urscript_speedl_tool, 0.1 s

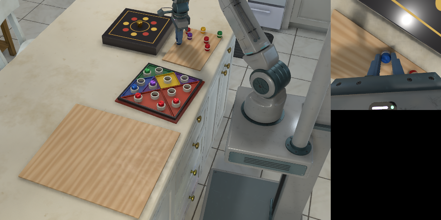R 62 1061 1575, -1 100 0, -26 0 97, 23. Base. Camera 1096, 0 69 72, 100 0 0

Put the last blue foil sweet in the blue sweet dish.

speedl(in_tool([0.000, 0.001, -0.018, 0.00, 0.00, 0.00]), a=5)
rq_move(208)
set_base([0.000, 0.000, 0.00])
